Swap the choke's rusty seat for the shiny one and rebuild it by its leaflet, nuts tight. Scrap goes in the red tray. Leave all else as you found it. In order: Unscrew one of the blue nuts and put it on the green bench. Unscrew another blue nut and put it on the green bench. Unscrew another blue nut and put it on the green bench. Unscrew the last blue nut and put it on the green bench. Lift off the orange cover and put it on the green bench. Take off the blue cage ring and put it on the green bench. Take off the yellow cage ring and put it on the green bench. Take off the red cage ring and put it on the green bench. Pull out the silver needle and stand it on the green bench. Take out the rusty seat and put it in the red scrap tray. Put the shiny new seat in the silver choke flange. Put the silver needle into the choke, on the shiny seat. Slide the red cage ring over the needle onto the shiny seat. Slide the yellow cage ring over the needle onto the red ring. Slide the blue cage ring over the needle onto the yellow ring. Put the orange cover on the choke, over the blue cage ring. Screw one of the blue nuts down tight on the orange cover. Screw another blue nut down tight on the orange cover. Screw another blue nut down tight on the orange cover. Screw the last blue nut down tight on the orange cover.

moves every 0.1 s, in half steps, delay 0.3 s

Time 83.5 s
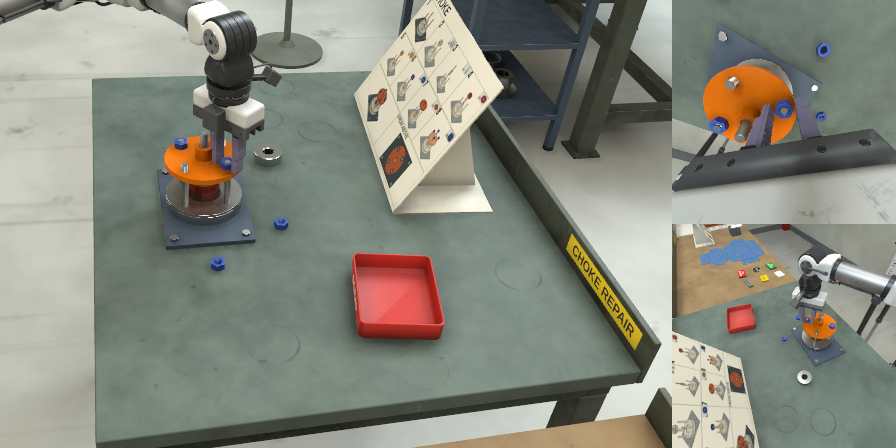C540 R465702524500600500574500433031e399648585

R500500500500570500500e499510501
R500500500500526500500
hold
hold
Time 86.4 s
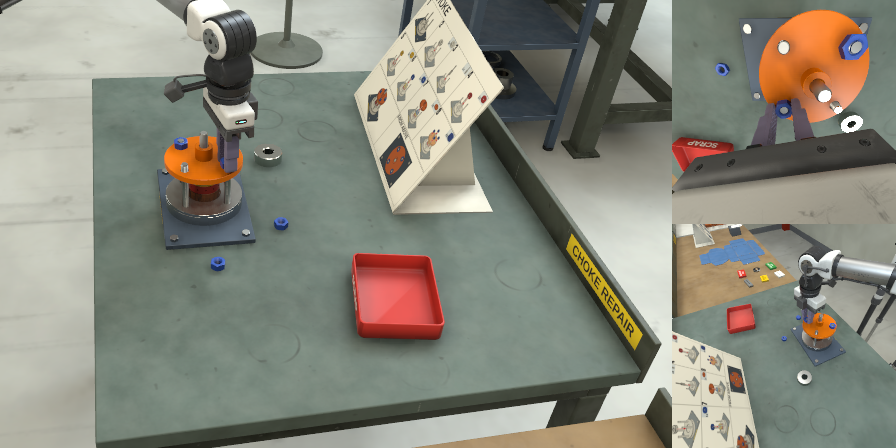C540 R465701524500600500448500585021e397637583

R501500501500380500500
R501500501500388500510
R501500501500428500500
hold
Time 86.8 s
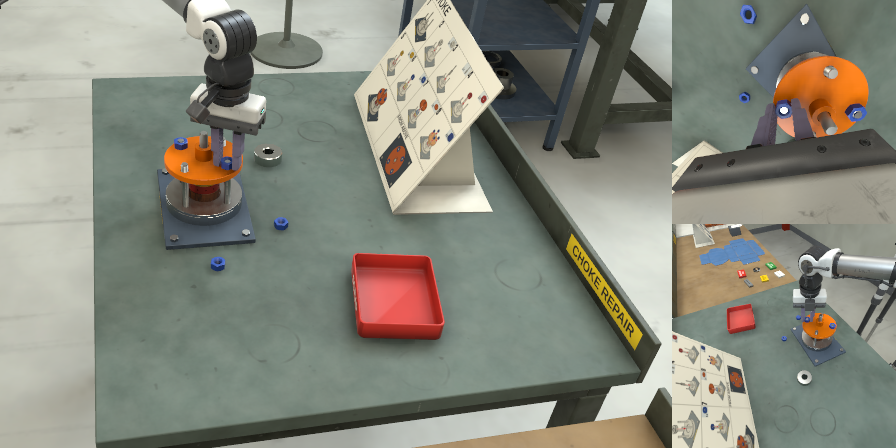C540 R465701523500600500400500504021e397632582

R501500501500496500500
R500500500
hold
R499500499500508500500
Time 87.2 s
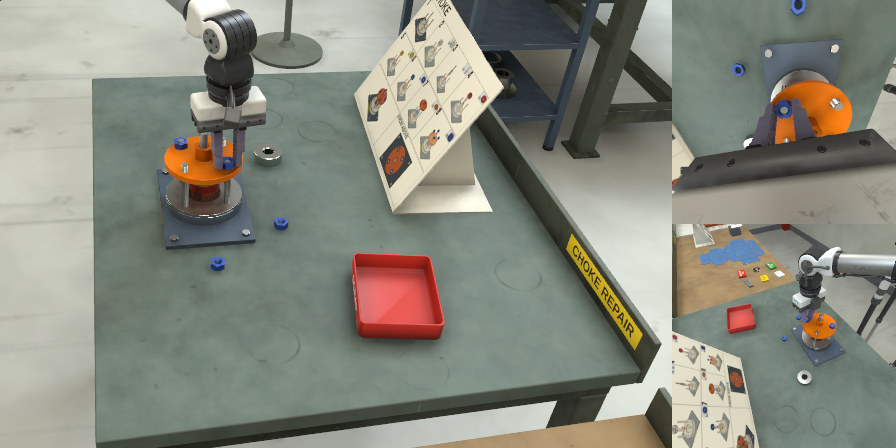C540 R465701524500600500407500462029e397629581

R500500500500548500500
R500500500500592500500
R500500500500616500500
R500500500500620500500
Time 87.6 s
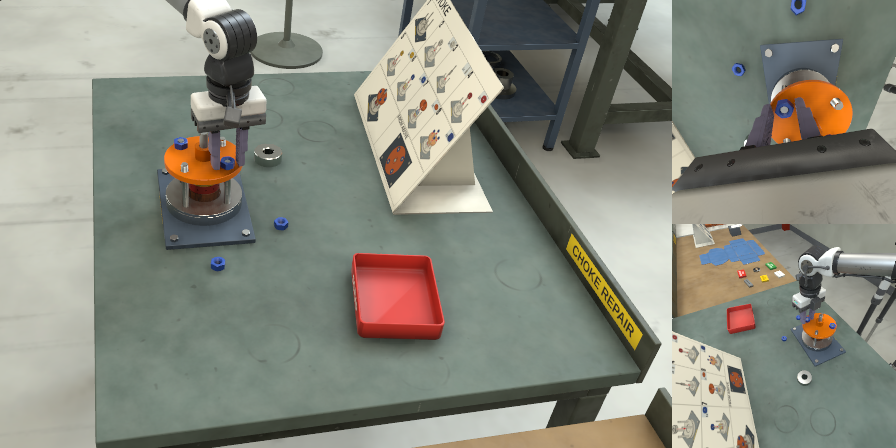C540 R465701524500600500405500468031e397630582

R500500500500620500500
R500500500500618500500
R500500500500618500500
R500500500499620499500
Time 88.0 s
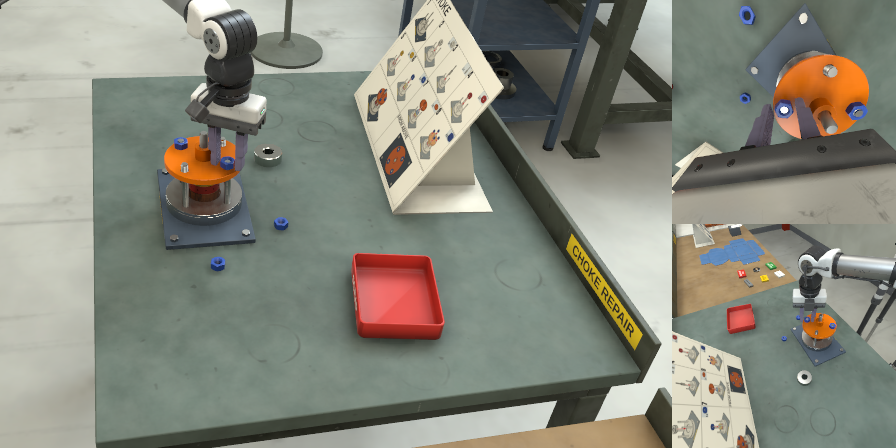C540 R465701524500600500407500538031e397634583

R500500500499620499500e503530506
R500500500501620499500
R500500500501620499500
R500500500500620500500
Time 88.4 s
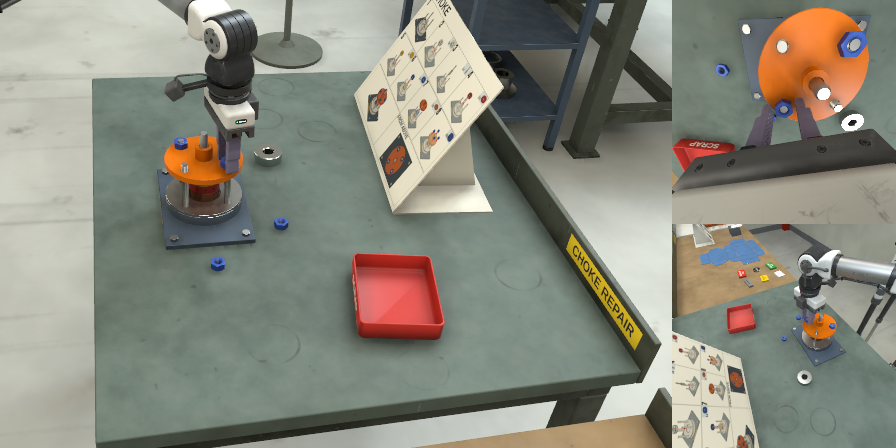C540 R466701523500600500469500595031e398638584

R500502500500618500500
R500502500500618500500
R500500500500620500500
R500498500500620500500
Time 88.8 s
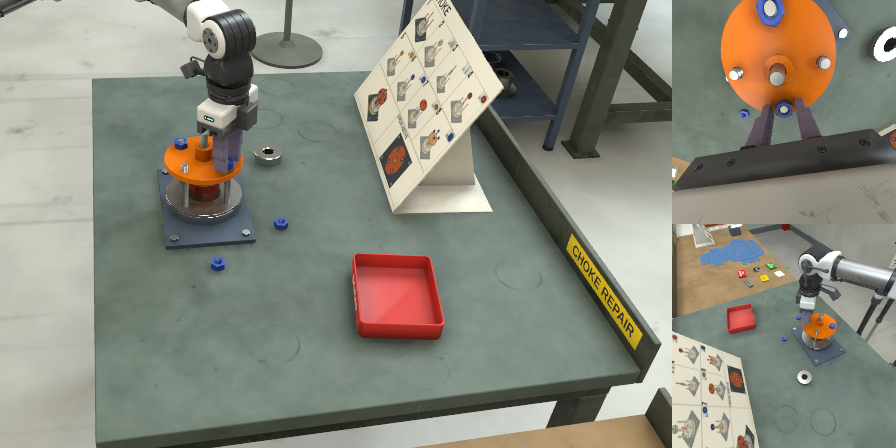C540 R465701524500600500562500578031e398644585

R500500500500620500500
R500500500500620500500
R500500500500618500500e503520500
R500500500500618500500
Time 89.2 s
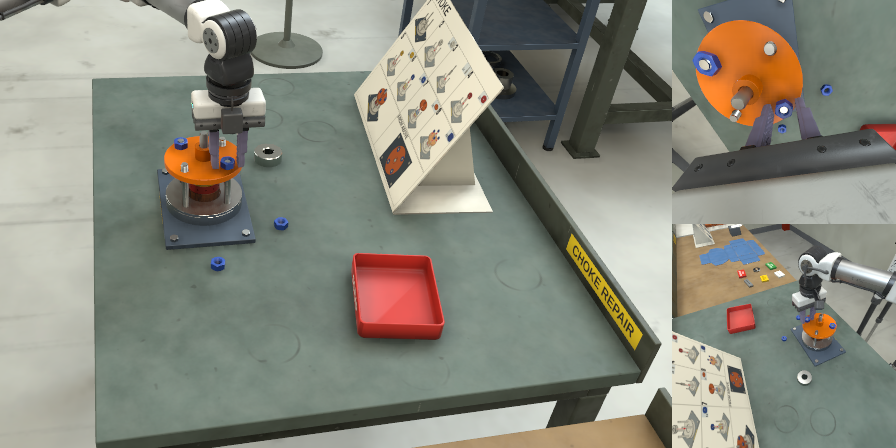C540 R465701524500600500599500514031e398645585

R500500500500620500500
R500500500501620499500
R500500500501620499500
R500500500500612500469
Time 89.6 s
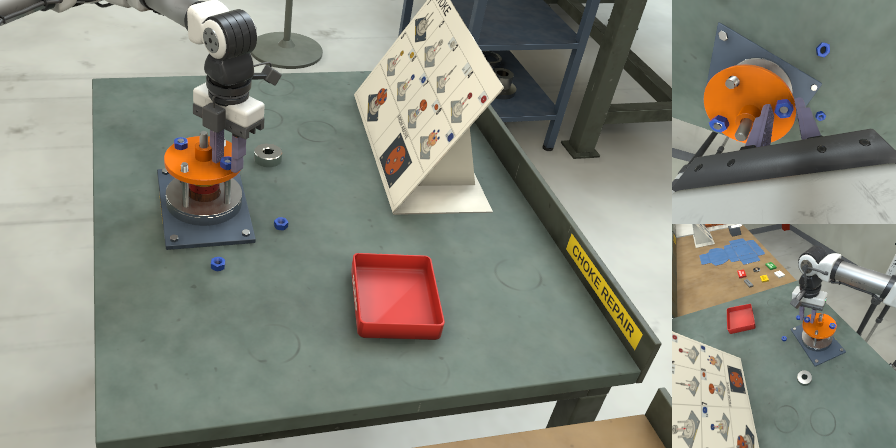C540 R465701524500600500574500433031e399649585

R500500500500570500500
R501500499500526500500
hold
R500500500500500500500
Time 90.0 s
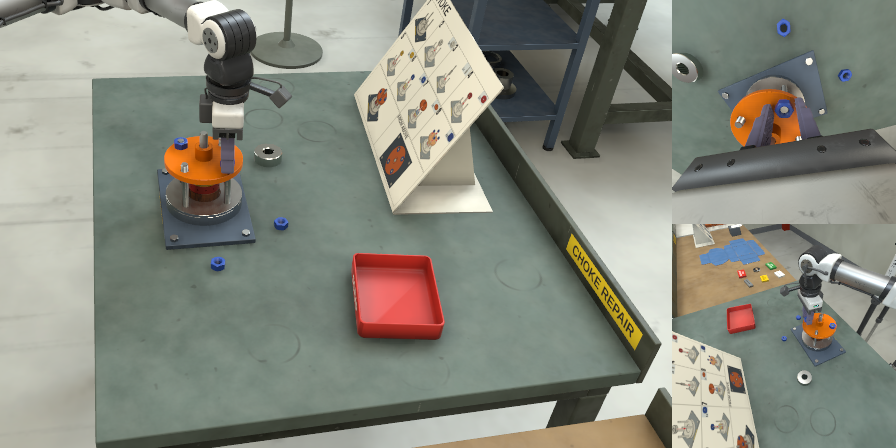C540 R465701524500600500491500400031e399650585

hold
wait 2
R500500500500452500500
R500500500500404500500
R500500500500382500500
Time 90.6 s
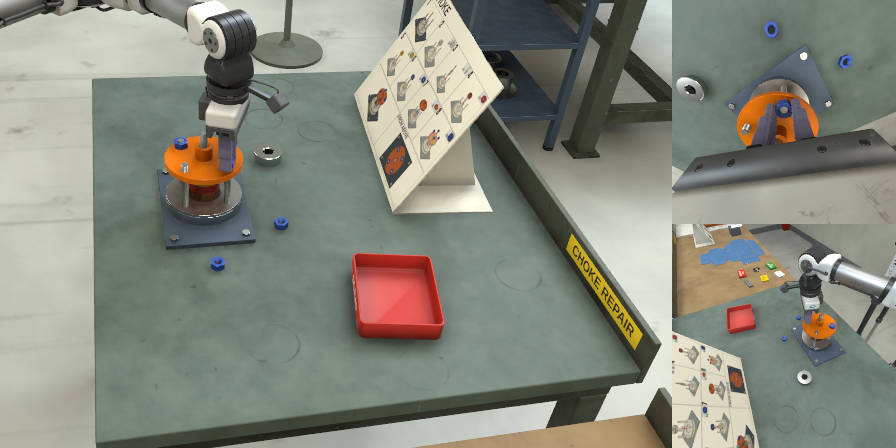C540 R465701524500600500486500401021e399650585

R500500500500380500500
R500500500500380500500e500498500
R500500500499380501500
R500500500499380501500
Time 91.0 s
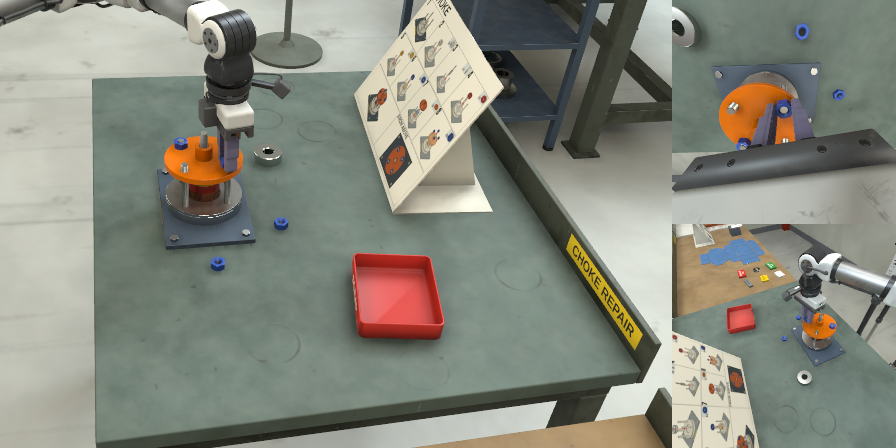C540 R465701524500600500559500420021e399648585

R500500500500380500500
R500500500500382500500
R501500499500382500500
R501500499500380500500
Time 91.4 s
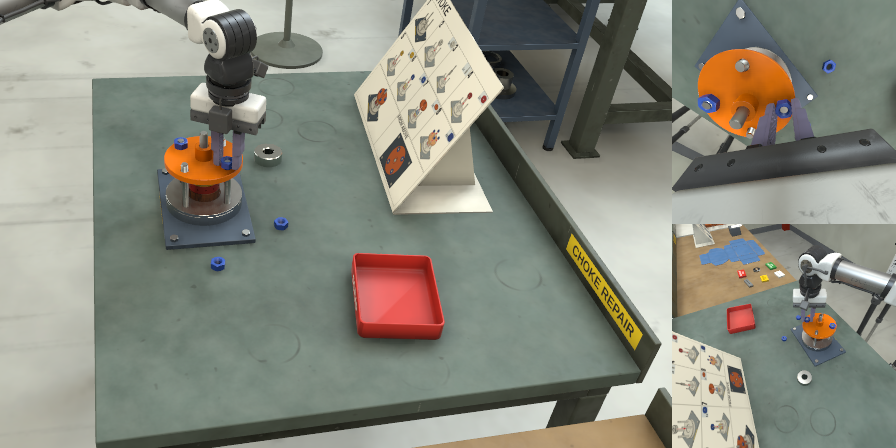C540 R465701524500600500599500483021e398647585

R501500499500380500500
R500500500500380500500
R500500500500380500500
R500500500500380500500
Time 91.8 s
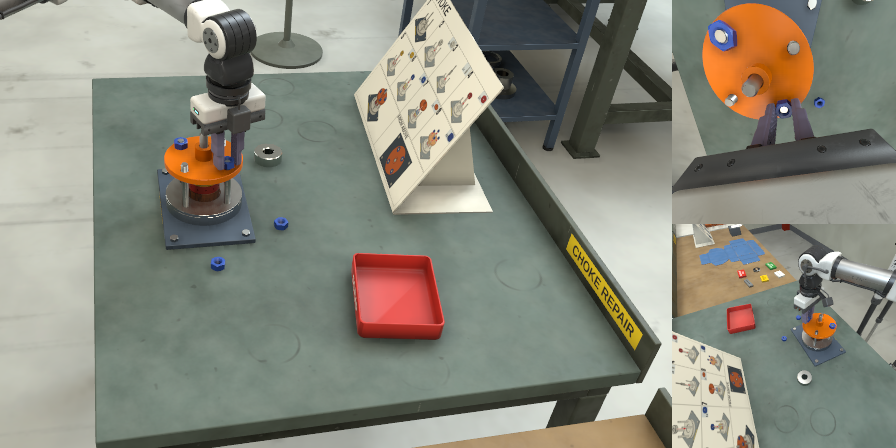C540 R465701524500600500569500572021e398643584

R503500500500380500500
R503500500500380500500
R503500500500380500500e500490497
R501500501500382500500
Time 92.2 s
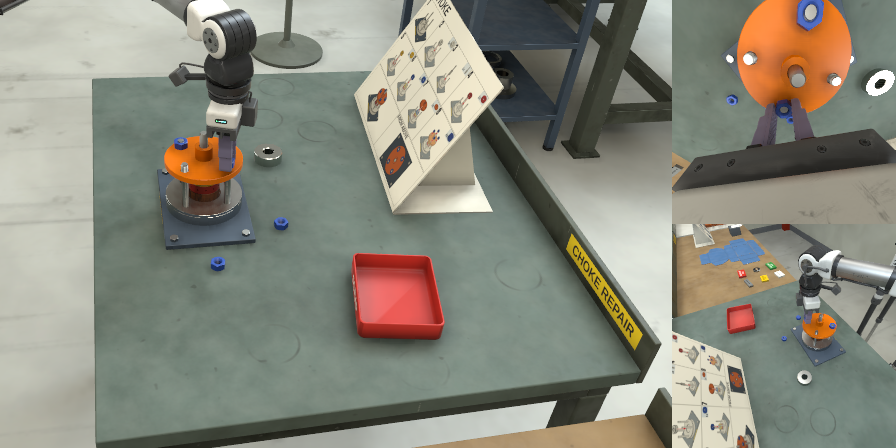C540 R465701524500600500489500599021e398639584

R501500501500382500500
R501500501500380500500
R501500501500380500500
R501500501500380500500
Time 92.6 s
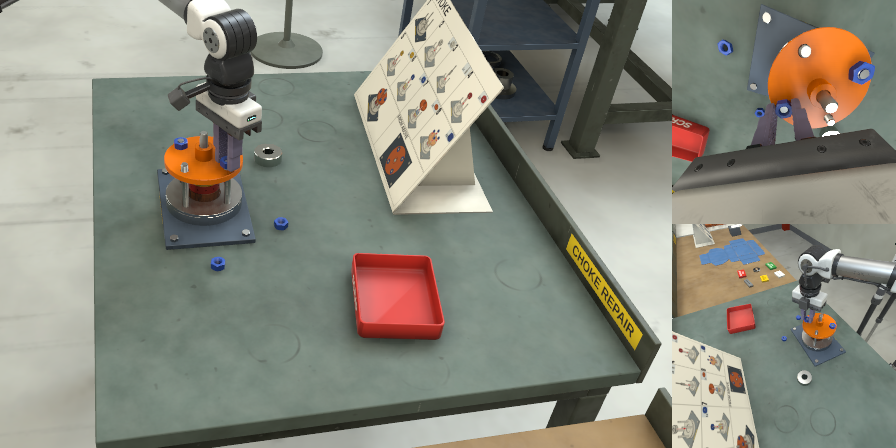C540 R465701524500600500417500556021e397636583

R501500501500388500510
R501500501500428500500
hold
R500500500500496500500
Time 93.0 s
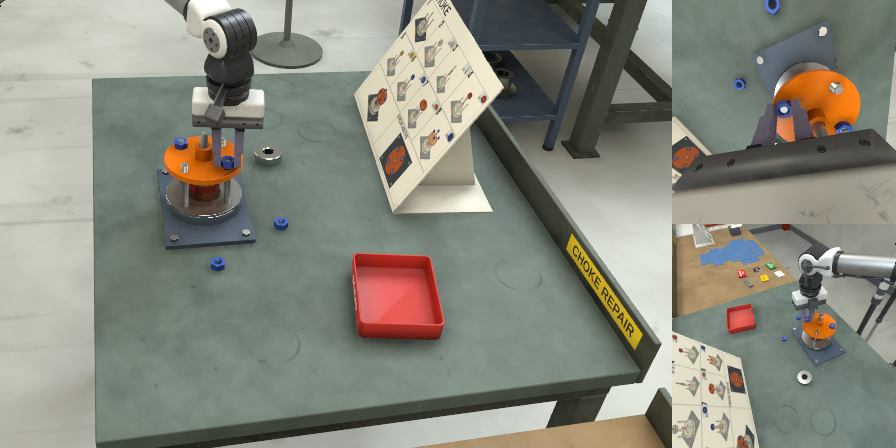C540 R465701524500600500401500483021e397631582

R500500500
hold
R500500500500508500500
R500500500500548500500
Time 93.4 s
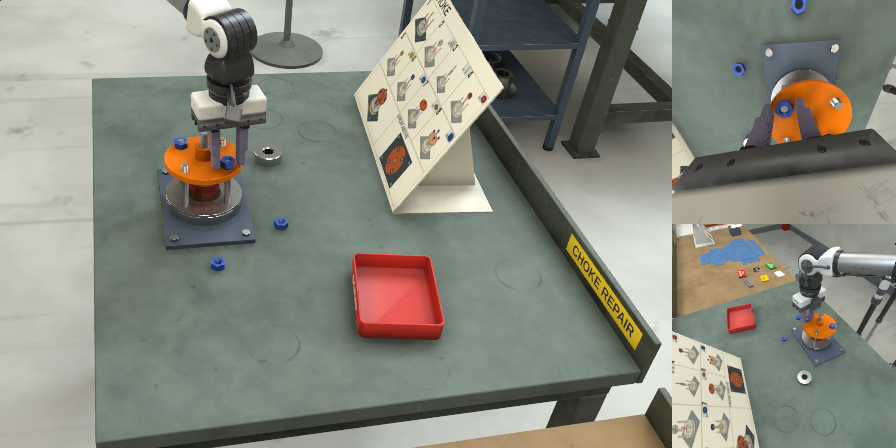C540 R465701524500600500407500462031e397629581

R500500500500592500500
R500500500500616500500
R500500500500620500500
R500500500500620500500
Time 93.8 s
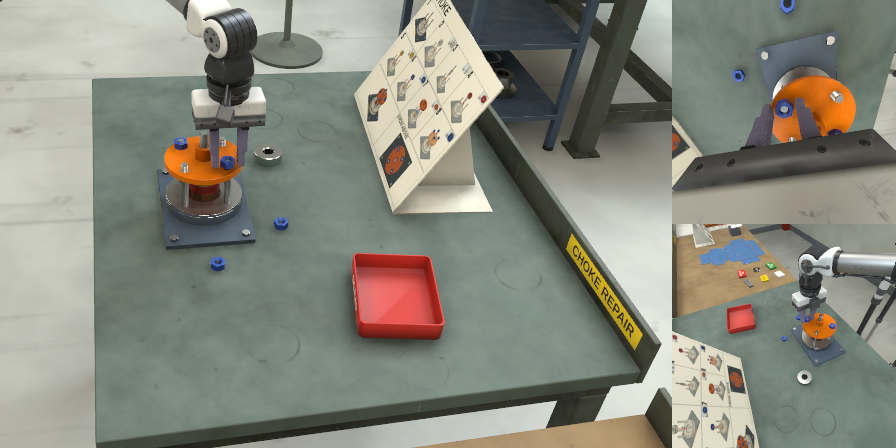C540 R465701524500600500400500495031e397631582

R500500500499620499500e501528507
R500502500500620500500
R500500500501618499500
R500500500500618500500
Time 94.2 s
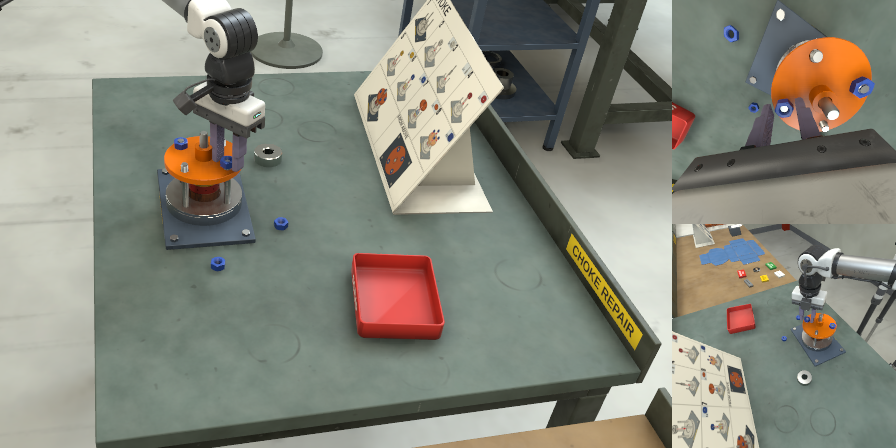C540 R465701524500600500432500574031e397636583

R500500500500620500500
R500500500499620499500
R500500500500620500500
R500500500500618500500
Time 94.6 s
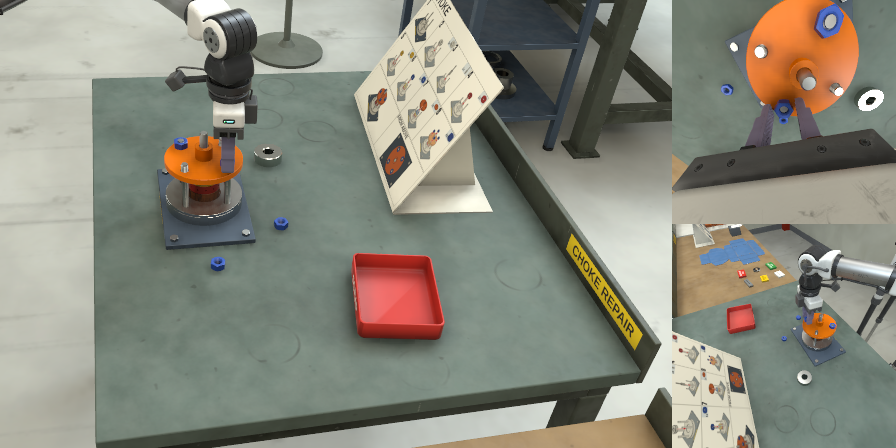C540 R466701524500600500512500599031e398640584

R501500499500618500500
R500500500500620500500e504524502
R500500500500620500500
R500502500500620500500
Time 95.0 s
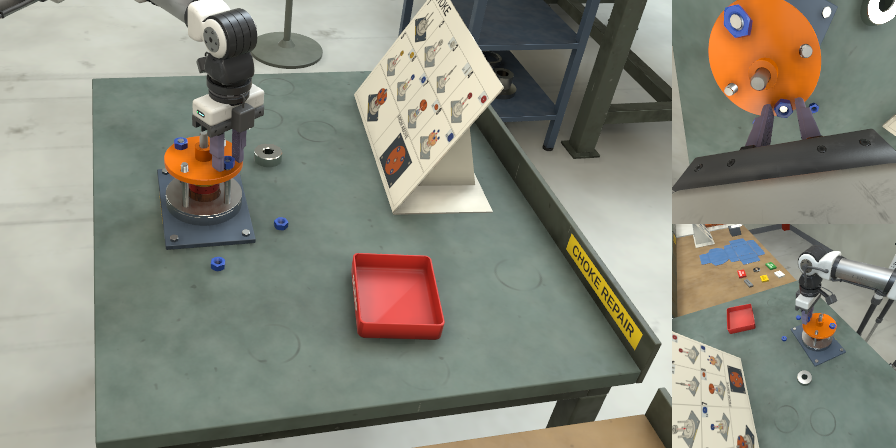C540 R466701524500600500584500555031e398644584

R500500500500620500500
R500500500500620500500
R500500500500618500500
R500500500500618500500
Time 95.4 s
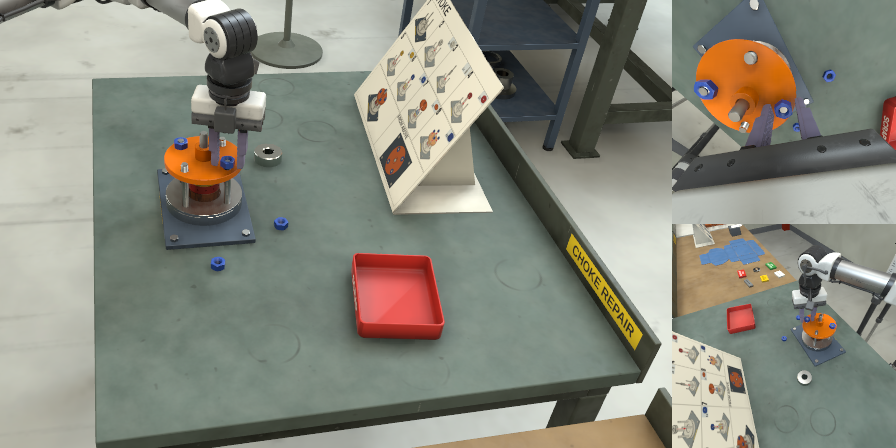C540 R466701524500600500595500470031e399647585

R500500500500620500500
R500500500500620500500
R500500500500612500469
R500500500499572499500
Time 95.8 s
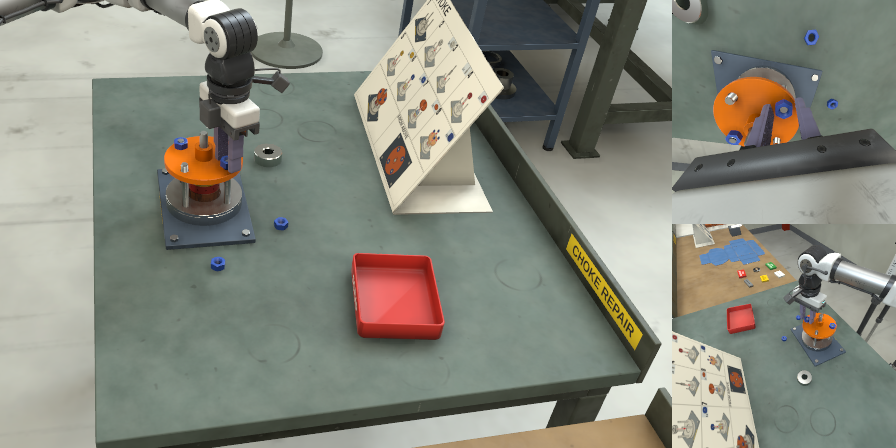C540 R466701524500600500539500408031e399649585

hold
R500500500500504500500
hold
hold
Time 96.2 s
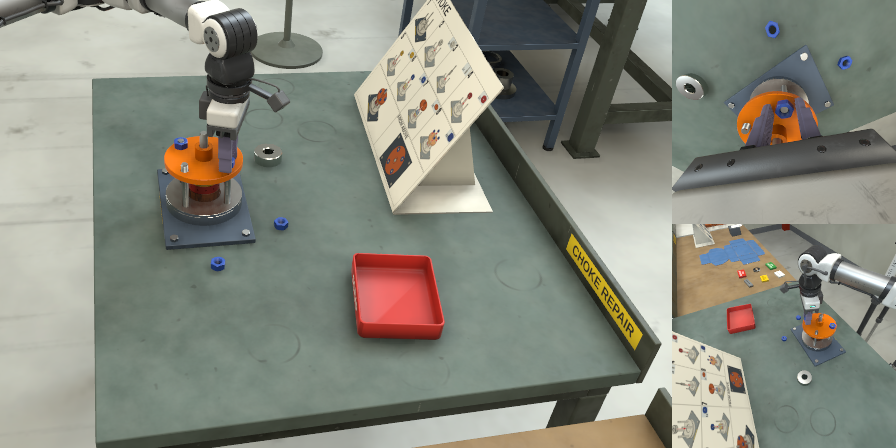C540 R466701524500600500486500401031e399650585

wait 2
R500500500500450500500e500504500
R500500500500402500500
R500500500500382500500
R500500500500382500500
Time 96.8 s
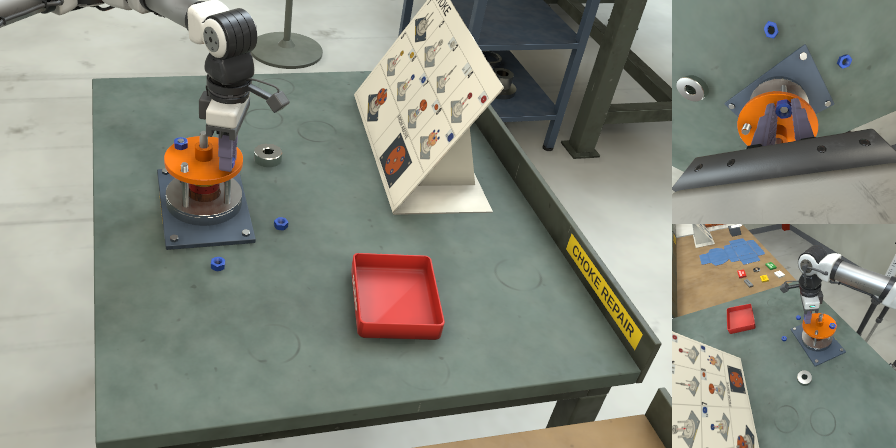C540 R465701524500600500499500400021e399650585

R500500500500380500500
R500500500500380500500
R500500500499380501500
R500500500499380501500
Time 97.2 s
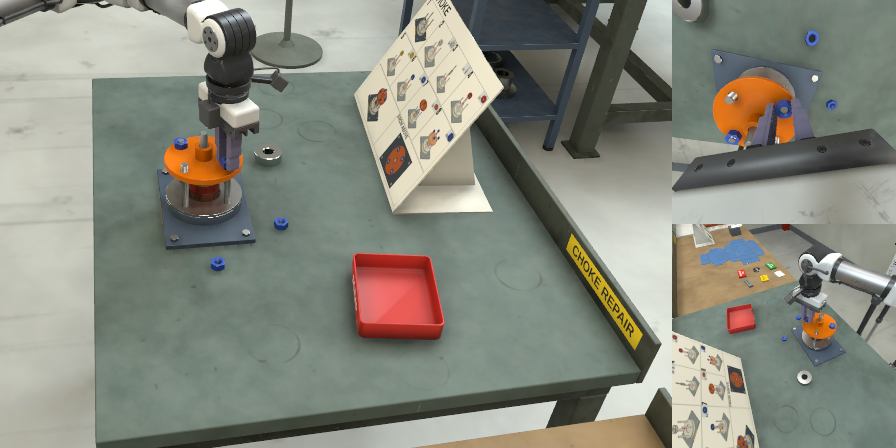C540 R465701524500600500568500426021e398649585

R501500499499380501500e503494497
R501500499500380500500
R501500499500380500500
R501500499500382500500
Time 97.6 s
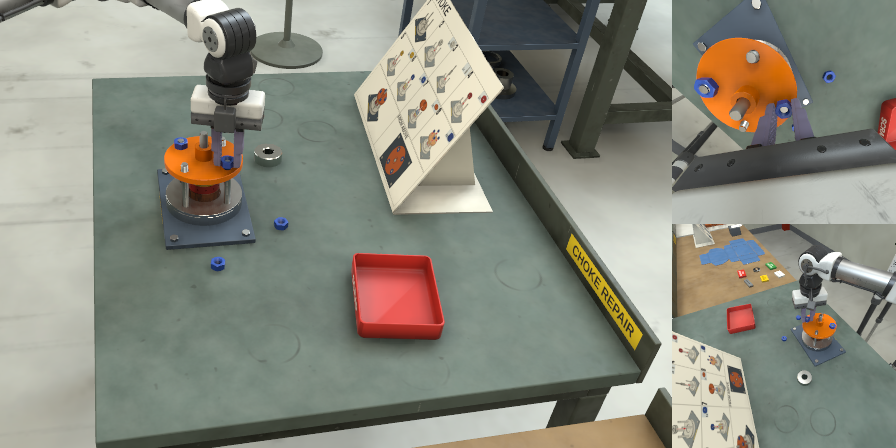C540 R465701524500600500599500516021e398646585

R501500499500382500500
R501500499500380500500
R503500500500380500500
R503500500500380500500
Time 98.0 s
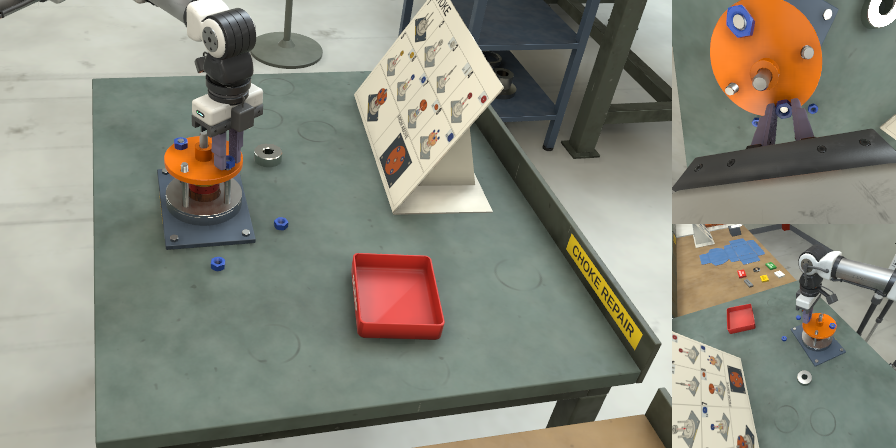C540 R465701524500600500552500586021e398643584

R503500500500380500500
R503500500500380500500
R503500500500380500500
R503498500500380500500
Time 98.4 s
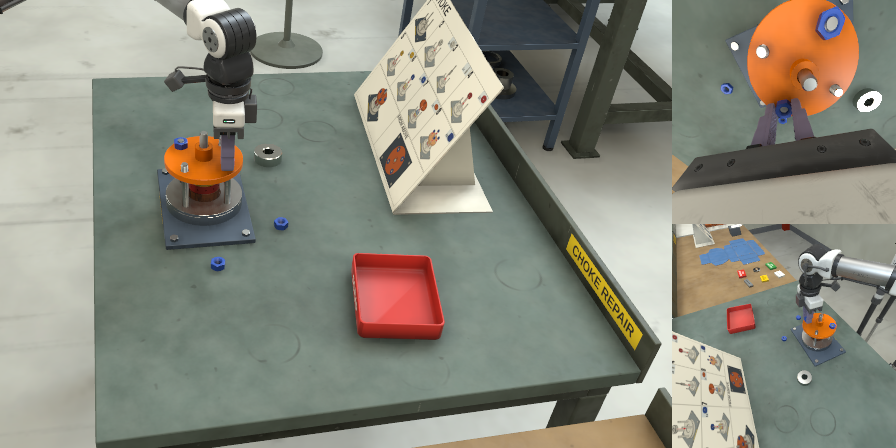C540 R465701524500600500467500594021e398638584

R501498501500380500500e496480496
R501496501499380499500
R501496501500380500500
R500496500500388500500
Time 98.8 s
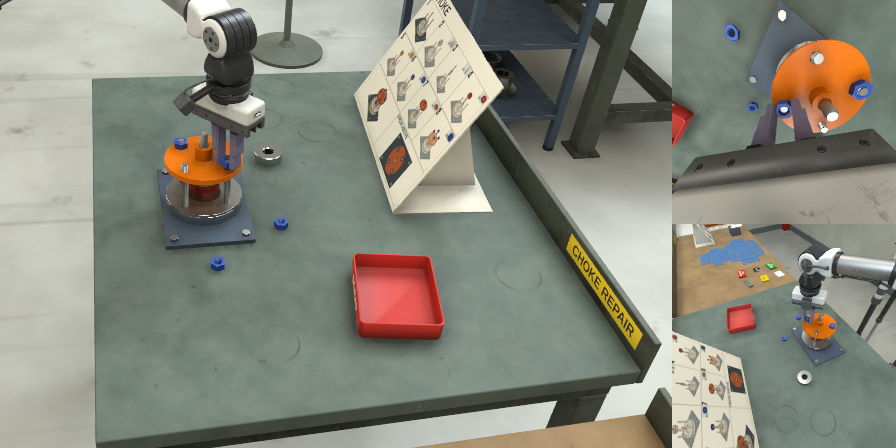C540 R465700523500600500407500536021e397634583

R500498500500430500500
R500498500500474500500
hold
hold
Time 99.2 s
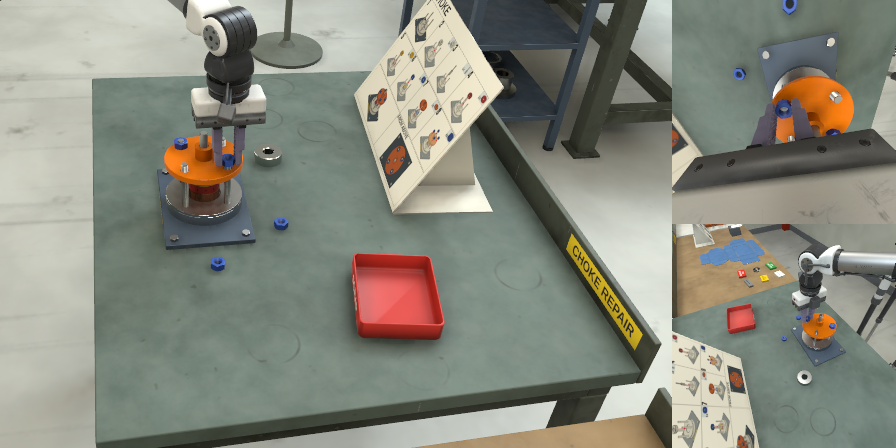C540 R465700524500600500406500466021e397629582

R501478501500510500500
R507458505500524500500
R523456514500554500500
R540470523500584500500
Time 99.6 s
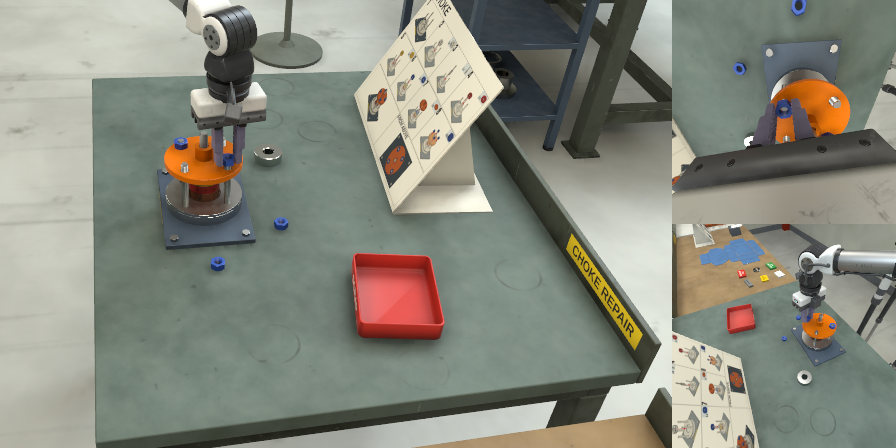C540 R465699524500600500407500462021e396628581

R550490530500600500500
R552504533500604500500
R551516532501604499500
R550528528501602499500
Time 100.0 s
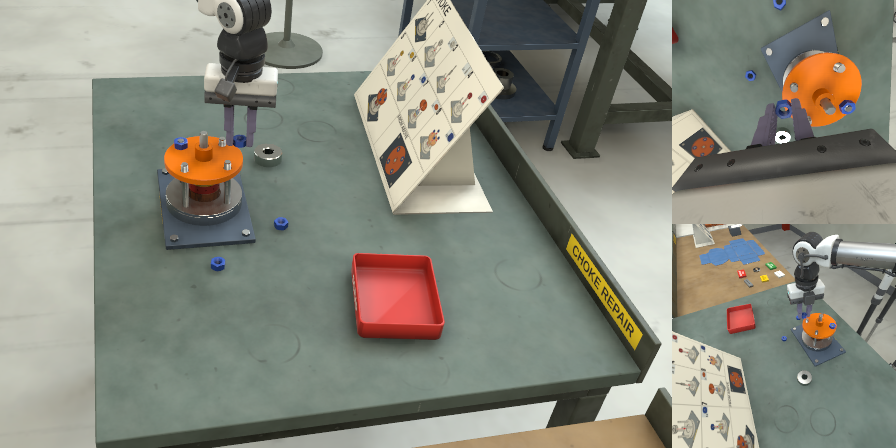C540 R471691527500600500400500508021e397629581

R544542527501602499500
R539556524499604499500
R533572521499604499500
R529586517501602499500
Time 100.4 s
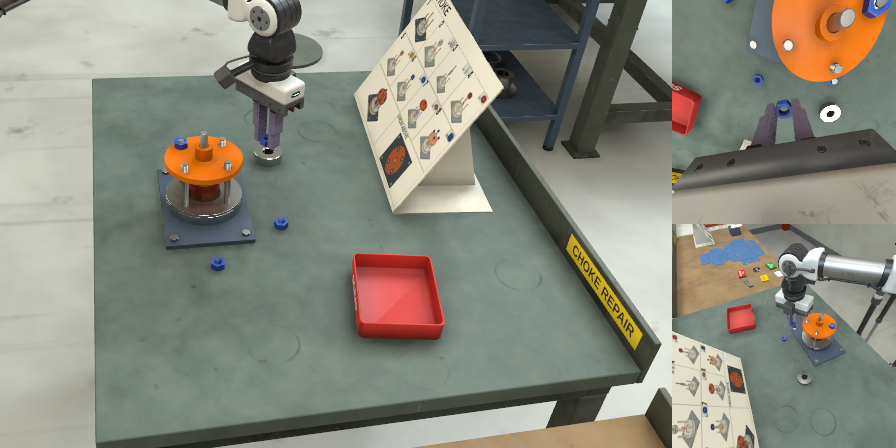C540 R483697534499600500439499580021e404638578

R521592511501590499500
R512590508499576499500
R506576503499558499500
R501560501500540500500
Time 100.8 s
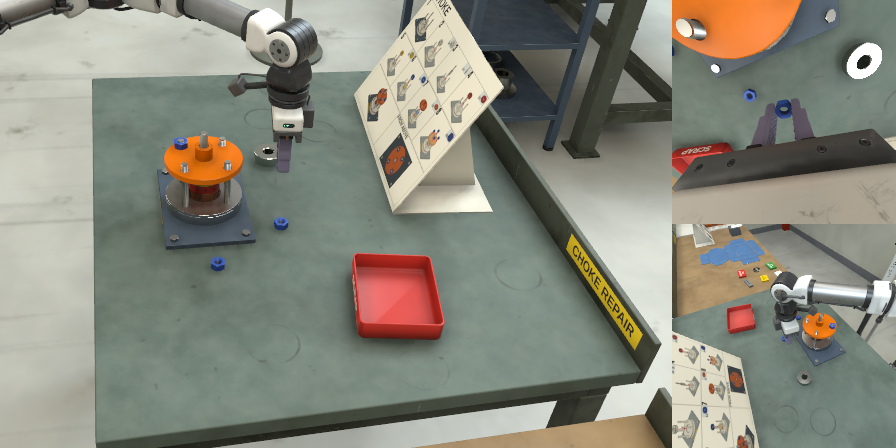C540 R489714538500600500507500600021e408650577

R501540499501522499500
R500528500500510500515
R500514500
hold
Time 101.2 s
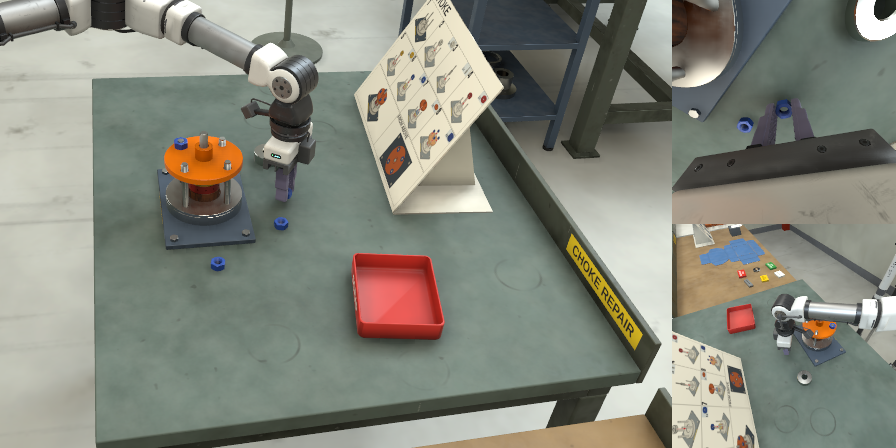C540 R490727538500600500537500593021e409656576

hold
hold
hold
hold
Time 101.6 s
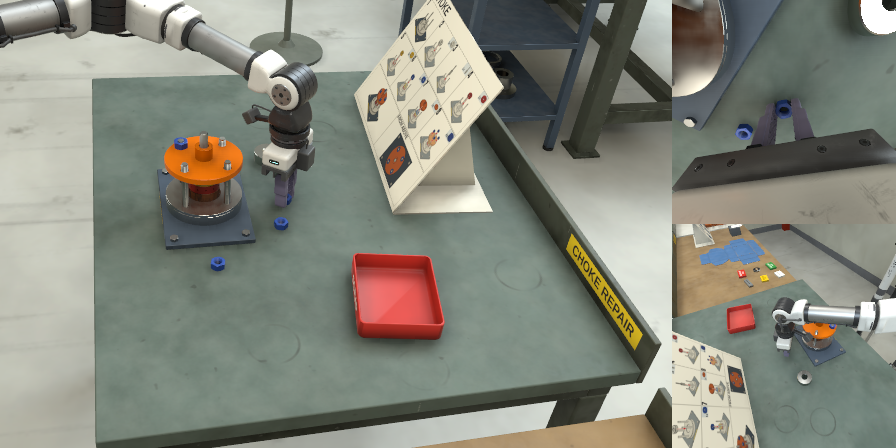C540 R490729538500600500540500592025e409658576

hold
R500476503500508500500
R499446501500520500500
R494412500500542500497e493466507
R486394499500564500500e485454511
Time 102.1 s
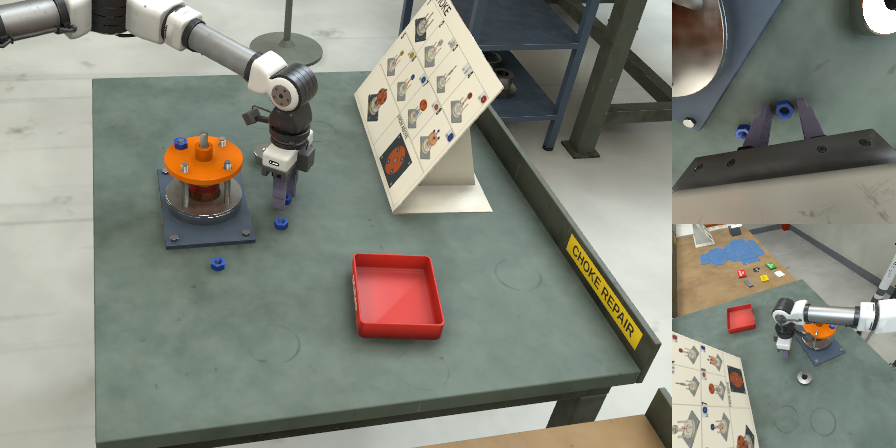C540 R490728538500600500541500591036e409657576

R476386500500584500500e477448516
R463390498500596500500
R452404498500604500500
R441420498500608500500
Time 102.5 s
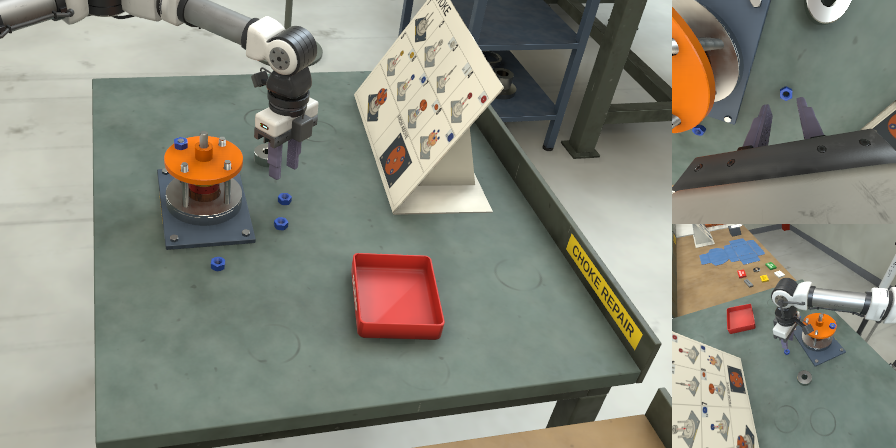C540 R487707538500600500576500565033e406648579

R432436497501610501500
R428452498501610501500
R422466498500610503500
R417478498500610503500
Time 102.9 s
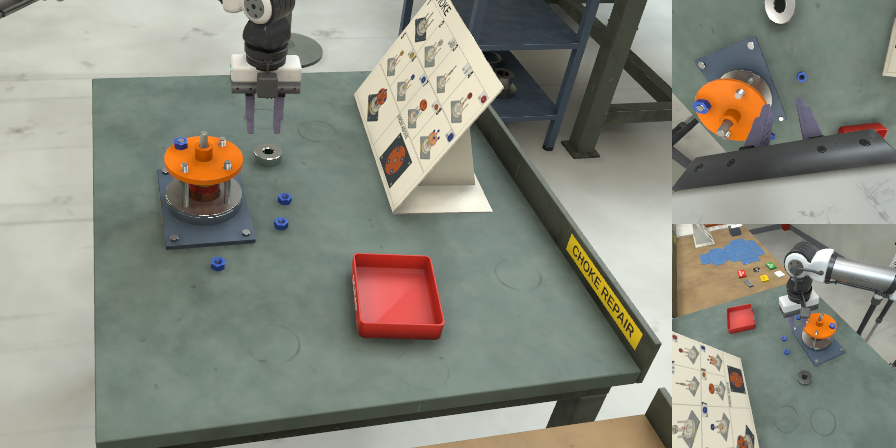C540 R475689538501600500600499493033e397640584

R412490496499610501500
R412502496500608500500e438496533
R421518497500602500500e444500527
R436532496500590503500
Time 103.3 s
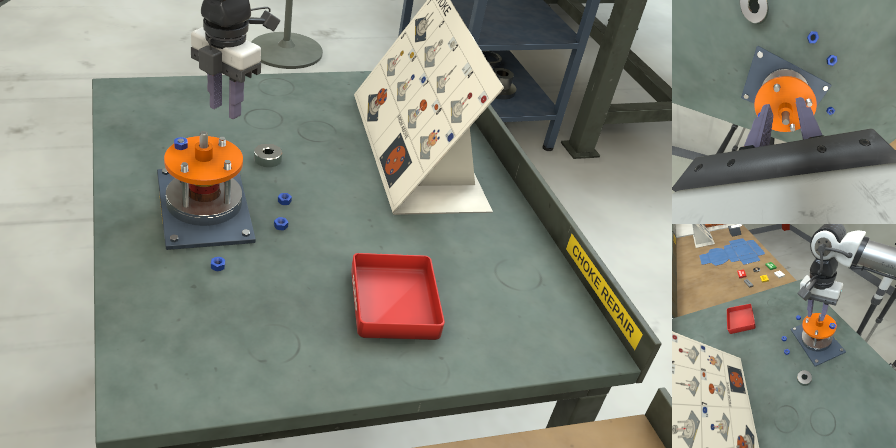C540 R458684538501600500564500423033e386641591

R462538497500562503500
R483534499499536501500
R494520500500516500500
hold
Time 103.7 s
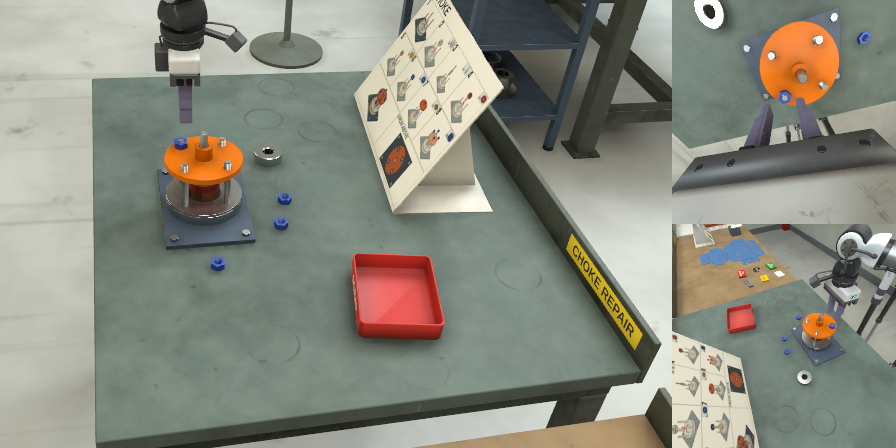C540 R446688537500600500510500400033e378642596

hold
hold
hold
R500516500500478500500
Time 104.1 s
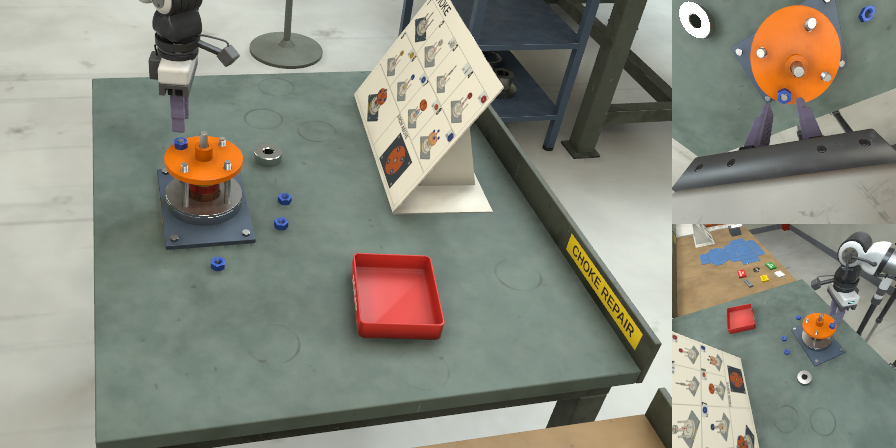C540 R444692537500600500499500400033e377645597

R499532499500460500500
R499540499499466501500
R500540500499484501500
R500534500500494500500
R500524500500498500467
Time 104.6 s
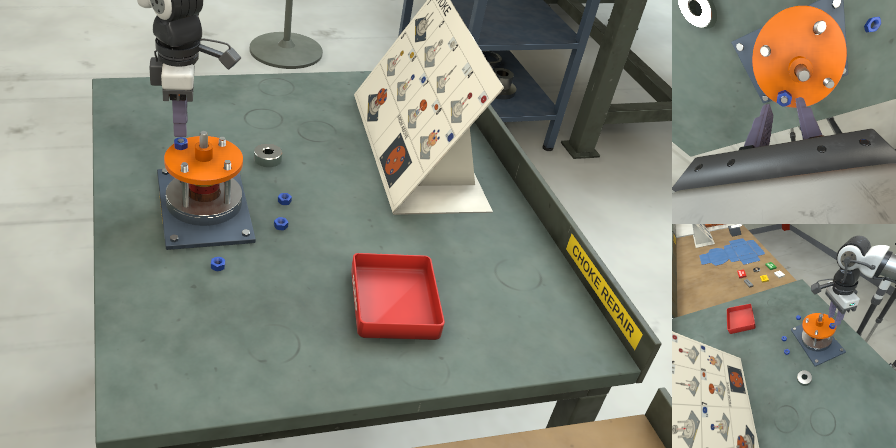C540 R444696537500600500517500401033e377647597

R500512500
R500504500
hold
hold
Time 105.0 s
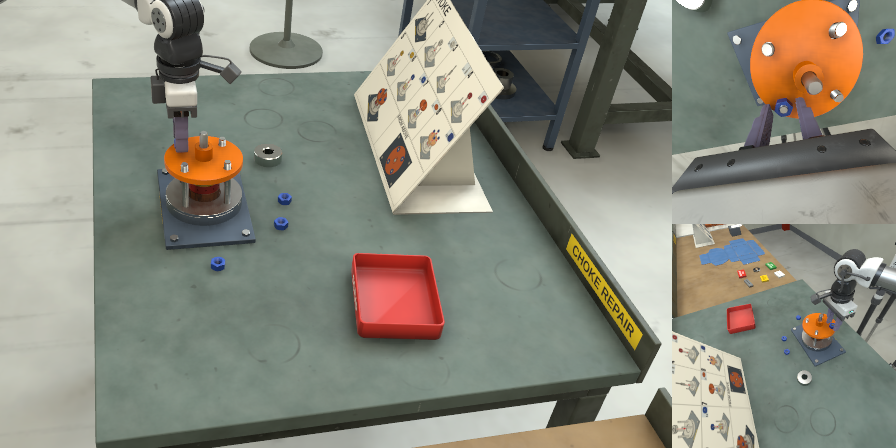C540 R444702537500600500521500402033e377649597

hold
hold
hold
R500500500500484500500
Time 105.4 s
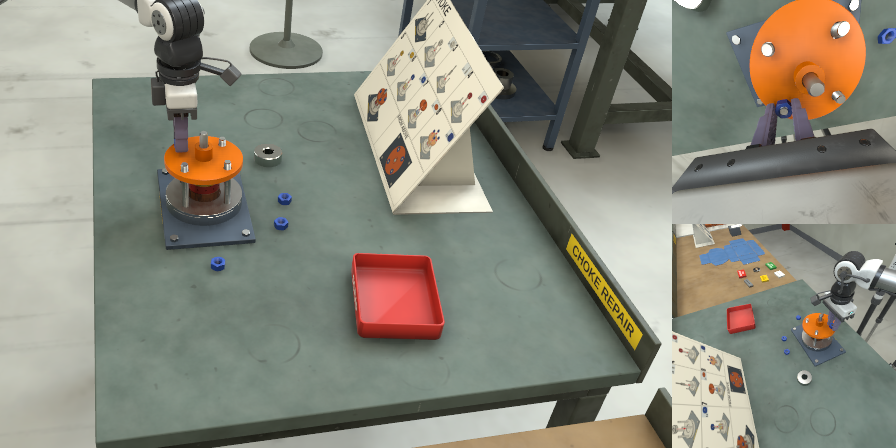C540 R444702537500600500521500402021e377649597

R500500500500462500500
R500500500500428500500
R500500500500398500500
R500500500500382500500
R500500500500380500500
